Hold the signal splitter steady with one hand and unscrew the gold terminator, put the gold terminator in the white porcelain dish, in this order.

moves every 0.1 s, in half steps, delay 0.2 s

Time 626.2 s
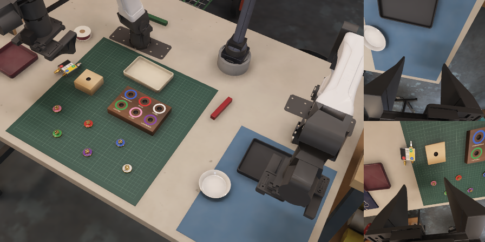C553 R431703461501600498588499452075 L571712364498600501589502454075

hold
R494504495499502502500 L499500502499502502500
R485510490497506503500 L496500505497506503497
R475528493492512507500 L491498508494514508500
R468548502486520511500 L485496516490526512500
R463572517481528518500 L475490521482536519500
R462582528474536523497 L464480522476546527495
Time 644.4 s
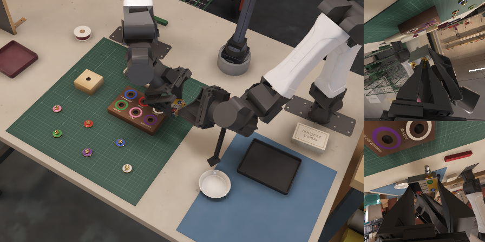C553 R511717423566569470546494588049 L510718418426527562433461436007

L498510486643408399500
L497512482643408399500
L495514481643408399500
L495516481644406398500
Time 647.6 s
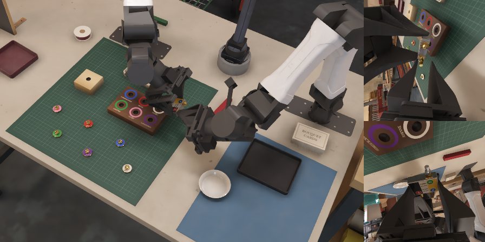C553 R511717423567568471545493589049 L510719416418548532546588486025

L509490505357588595500
R507482485491496498500 L511496509357588595500
L514502511357588595500
L516508513358588593500
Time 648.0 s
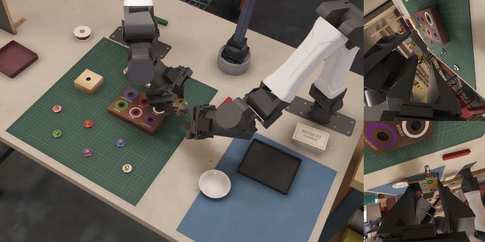C553 R512717423567568471545493589049 L509717415414534539494569427025

L516512513360586590500
L514518511360584588500
L515524510361582586500
L516530505363580584500
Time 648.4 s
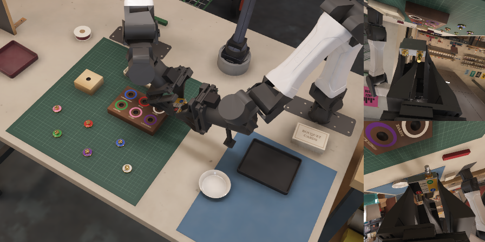C553 R512717423567568471545494589049 L509715416419526553446501416025

L516532503369576577500
L516530500397558558500
hold
R512476489 L512530492456520516500
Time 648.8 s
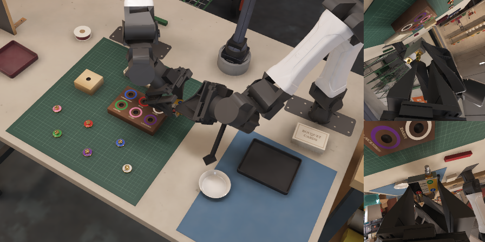C553 R511717423566569470546495589049 L509715418429528564437435458025

hold
L504528485
hold
L498508486494500498500
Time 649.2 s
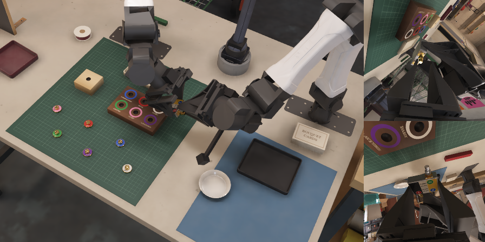C553 R511717423566569470546495589049 L511716419433534566442420482025

L496502486496500499500
L494504482494500501500
L492510481
L492518481
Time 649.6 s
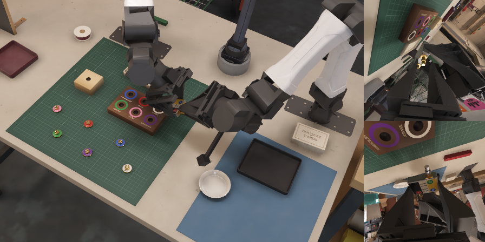C553 R511717423566569470545494589049 L511717418433535566442420484025

L494520482
L494516485496498499500
hold
hold
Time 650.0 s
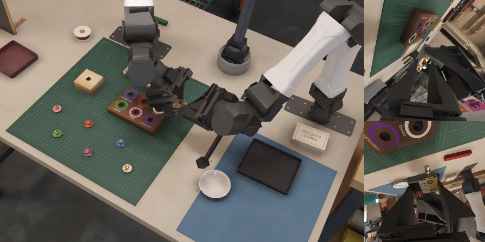C553 R511717423566569470545494589049 L511719417433536566442420484025

L494506488496498502475
hold
hold
L494508488496498499500
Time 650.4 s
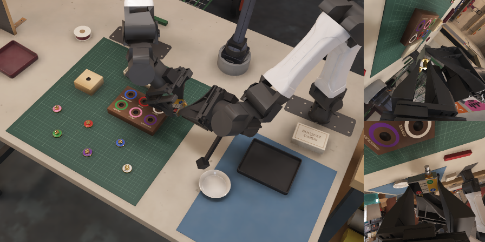C553 R511717423567569470545494589049 L511719417433535566443419485009

L496508486501496496500
L496506486530478475500
L494504488563458453500
L493502487595438430500
L493502487615424418500
L495502491626418411500
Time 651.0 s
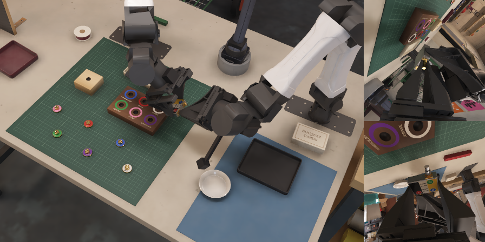C553 R511717423566569470545494589049 L511719417432534566439424476008

L496500492631412408500
L499500492636410404500
L499500492638408403500
L498502490639408404500
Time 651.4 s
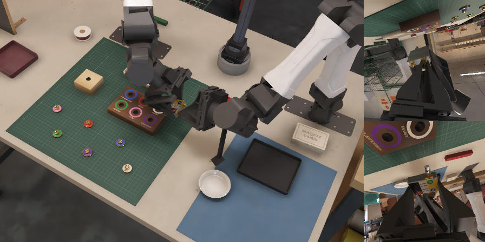C553 R511717423566569470546495589049 L510718417425527560434473430008

L497504487639408404500
L497506487641408405500
L496510486642408404500
L496514486642406404500
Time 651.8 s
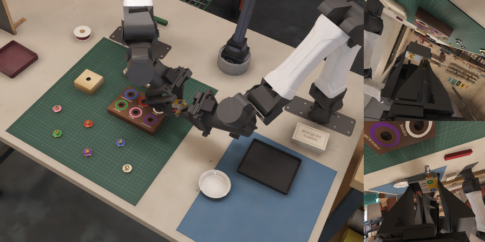C553 R511717423567568470545494589049 L510718417417530547468543415008

L497516485644406401500
L498520486646408399500
L500522487647408398500
L500522490647408398500
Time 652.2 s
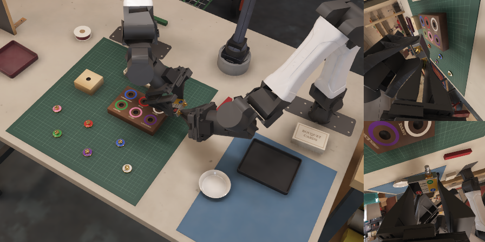C553 R512717423567568470545494589049 L510717417415538535519586453008

L501522493647408395500
L501522496648408393500
L501520498641412398500
L501520498613430417500
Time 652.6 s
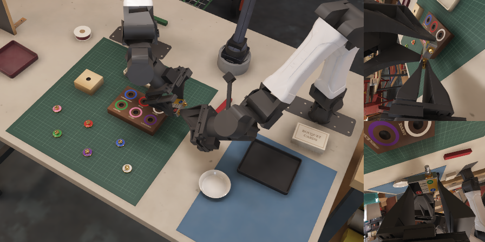C553 R512717423567568470545494589049 L510717417420550533558578522008

hold
L501518496550470461500
hold
hold
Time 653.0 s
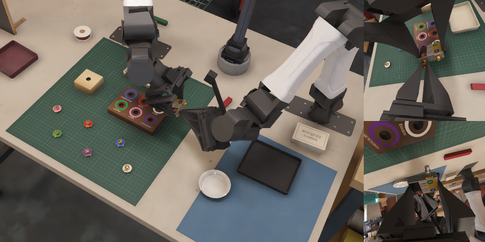C553 R512717423567568470545494589049 L510718417428558538563530572008

L501518498513492484517
hold
hold
hold
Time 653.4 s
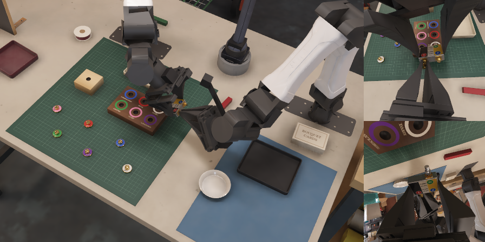C553 R512717423567568470545494589049 L510718417430559540560519578012

L499516494499500494500
L499514494470516512500
L499514492435538533500
L499512489402556555500
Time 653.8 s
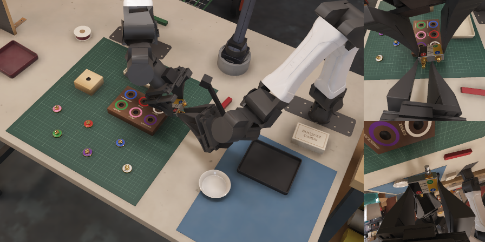C553 R512717423567568470545494589049 L510718417430559540560517578025

L497508485379570574500
L492506481365578584500
L492506478359580589500
L495506481356582592500
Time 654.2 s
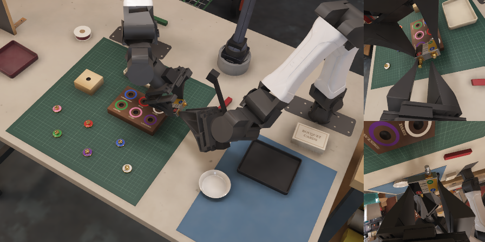C553 R512717423567568470545494589049 L511719418428559537567546558025

L498506483355584594500
L503504487357584595500
L506500492357588595500
L505496497358588596500
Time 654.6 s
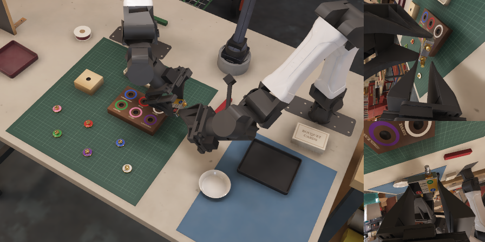C553 R512717423567568470545494589049 L510718416419549531550586495025

L508496499357588595500
L510498503357588595500
L509502505355586594500
L511504506357586595500
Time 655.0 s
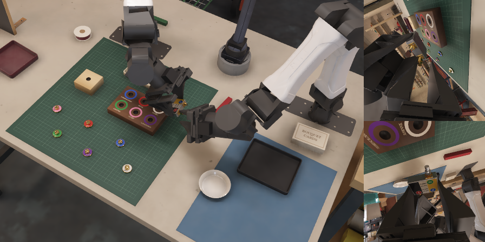C553 R512717423567568470545494589049 L510718415414536538502575434025

L509504505357586595500
L507504503358586593500
L506506505359586592500
L506504505359586592500
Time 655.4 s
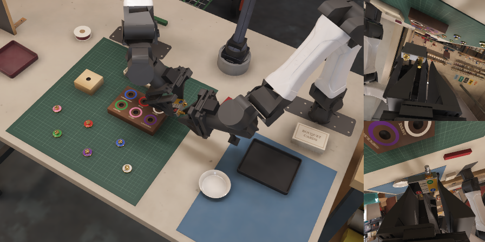C553 R512717423567568470545494589049 L510718415418528550452515414025

L504496508366586590500
L498484509394572574500
hold
hold
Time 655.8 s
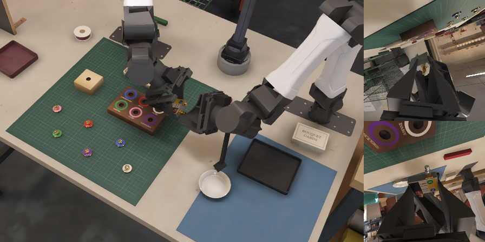C553 R512717423567568470545494589049 L512722415427534559433448448025

hold
L498486509
L494480508495506506500
L491474511495506506500
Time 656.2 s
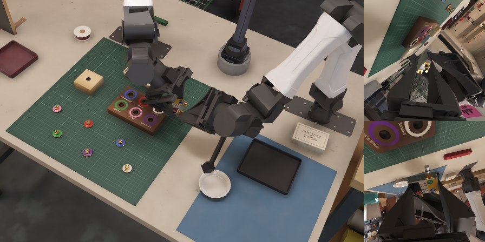C553 R512717423567568470545494589049 L512720415432538562439424479025

L490468515494508508500
L489464517494510511500
L488460518
L489460514494508511500
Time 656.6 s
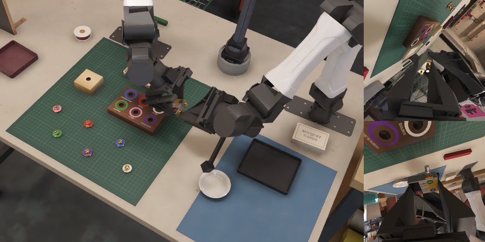C553 R512717423567568471545494589049 L512720416432539562439423481025

hold
hold
hold
L491464505495506509475
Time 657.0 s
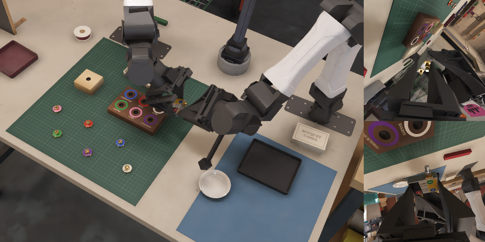C553 R512717423567568471545494589049 L511720417433539564439422484025

hold
L496472505
hold
L496476505503500503500
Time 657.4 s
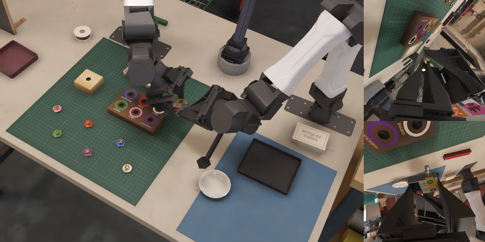C553 R512717423567568471545494589049 L511718417433538564440421485007

L496476505531482481500
L496478505564460459500
L495478503596440439500
L493480502616426426500
L494480501625420421500
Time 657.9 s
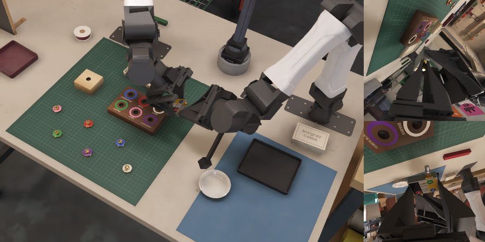C553 R512717423567568471545494589049 L511718417432537564437426476007

L494482498631416418500
L494484495633412417500
L494486495635410416500
L493488497637410416500
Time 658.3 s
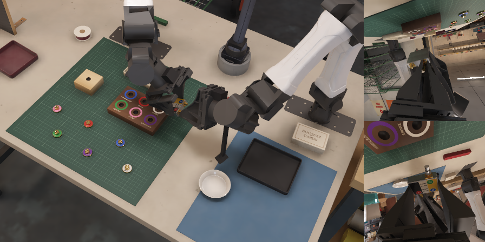C553 R512717423567568471545494589049 L511718418425531558435476428007

L491492495639408414500
L491498492639408414500
L491502492639408414500
L492506491638408411500
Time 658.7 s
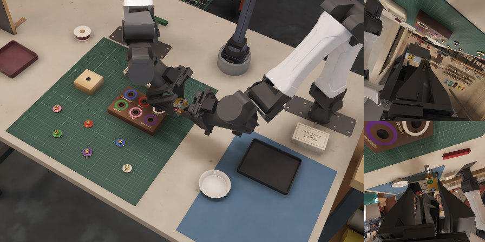C553 R512716423568567471545494589049 L511718418417533545471544415007

L493510492640408410500
L495512491641408405500
L495514491643408402500
L496516492646408399500
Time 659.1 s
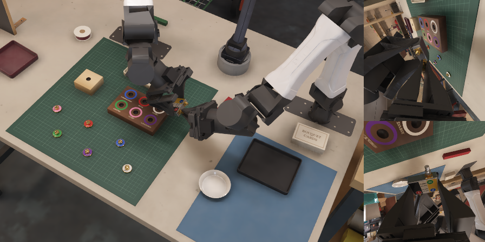C553 R512716423568567471545494589049 L511717418415540535522586454007

L496516492645408396500
L495516493645408396500
L497516495640412400500
L498516493612430418500
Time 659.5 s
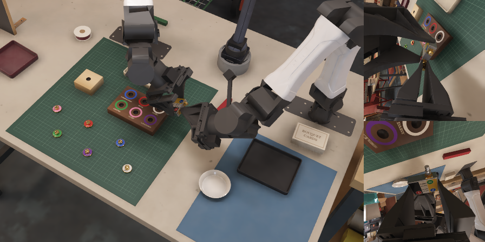C553 R512716423568568471545494589049 L511717418421551533560577522007

hold
hold
L499518494529482474500
L500518497
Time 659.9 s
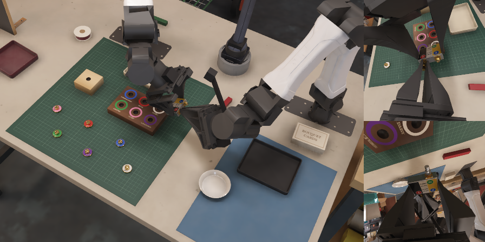C553 R512716423568568471545494589049 L510717418429559539563529572007

hold
L500518497508494486518
hold
hold
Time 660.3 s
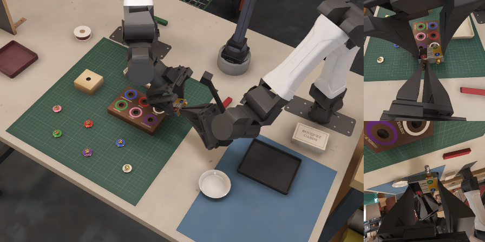C553 R512716423568568471545494589049 L510717418430559540561519577007

hold
L497514495499500494500
L498512493469516513500
L498510490436536535500
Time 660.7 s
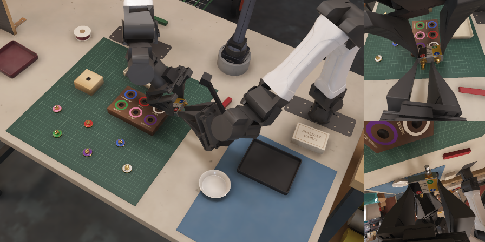C553 R512716423568568471545494589049 L511717418431560541560516578025

L496508489402556557500
L494504485377570576500
L493502484364578586500
L495502483358582591500
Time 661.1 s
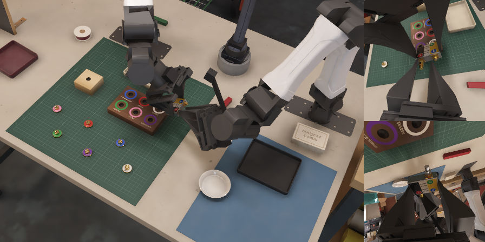C553 R512716423568568471545494589049 L511717418429560538567539564025

L500504484356584592500
L503502487355584594500
L505500491355586594500
L505492497355588597500
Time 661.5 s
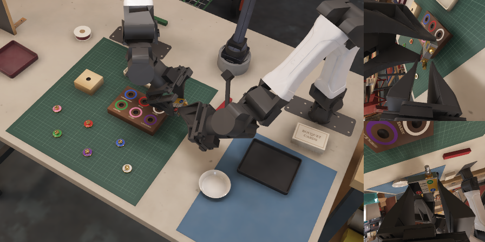C553 R512716423568568471545494589049 L510717417420551532555584504025

L503486500356590599500
L503484503356592599500
L506486505356592599500
L507490508357592598500
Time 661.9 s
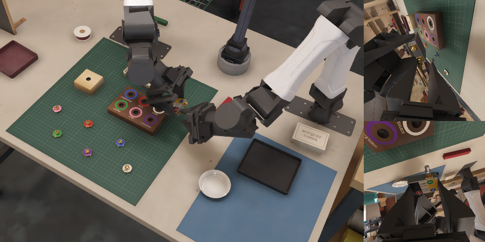C553 R512716423568568471545494589049 L510718416415539536511579439025

L506492512357592598500
L504494514357592598500
L504496514358592596500
L507498513359590595500
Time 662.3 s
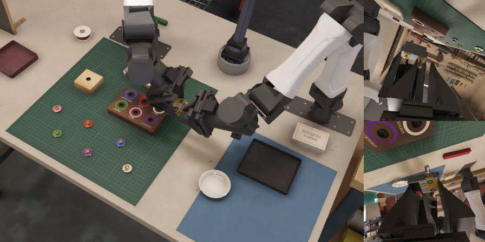C553 R512716423568568471545494589049 L511717416418531548458523412025

L508500512361590593500
L506494512366590590500
L503486513395574572500
L497478513429554553500
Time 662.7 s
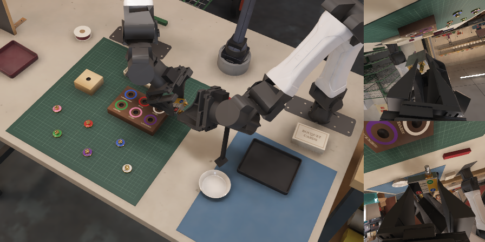C553 R512716423568568471545494589049 L511720416426534558433453442025

hold
hold
L498488512491512511475
hold
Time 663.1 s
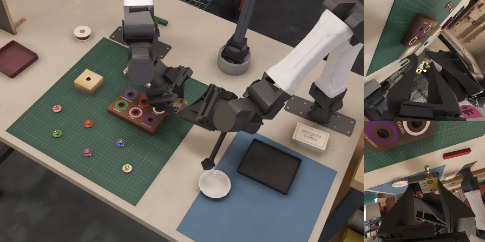C553 R512716423568568471545494589049 L511719416432539562439424480025

hold
hold
L501494508507502498500
L501494506535484479500
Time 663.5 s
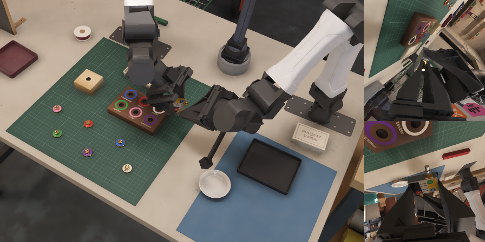C553 R512716423568568471544493589049 L511718416432539562441421484007

L501494506570462458500
L502494504601442438500
L500494503621428426500
L500494503631422421500
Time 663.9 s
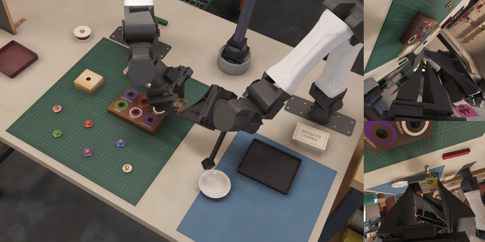C553 R512716423568568471545493589049 L511718416431537562436430470007

L502494504636418417500
L502494501639414414500
L500496500640412412500
L498496499641410411500
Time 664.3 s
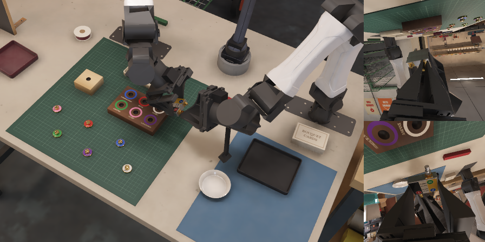C553 R512716423567568471545494589049 L512719417422530556438483423007

L497498497641410411500
L494500495641408411500
L492500494641408411500
L492502491642408409500
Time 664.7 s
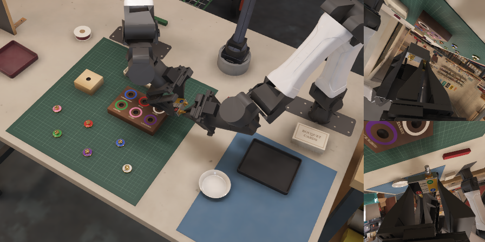C553 R512716423568568471545494589049 L512718418416533543477552417007

L492504488642408407500
L490504487643408402500
L491506485644408401500
L491508485644408398500
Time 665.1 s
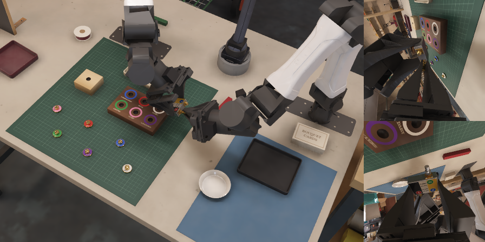C553 R512716423568568471545494589049 L512717418415541535528589463007

L493510487644406398500
L494512488644406398500
L497514487640410400500
L499516489611430417500
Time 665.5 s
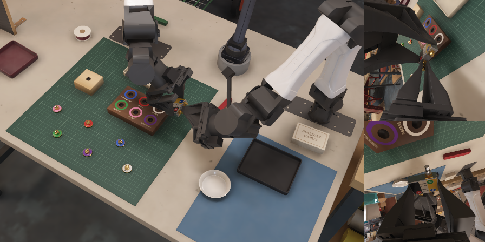C553 R512716423567568471545494589049 L511716418422553534563571532007

hold
L501518493548470459500
hold
hold
